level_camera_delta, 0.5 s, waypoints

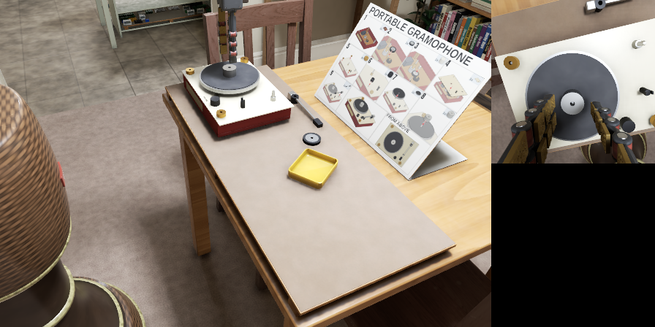R -40 477 1021, 1 100 0, 24 0 -97, 48. Base. Camera 658, 0 65 76, 100 0 0

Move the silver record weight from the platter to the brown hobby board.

R496544500500505501500 B500500500
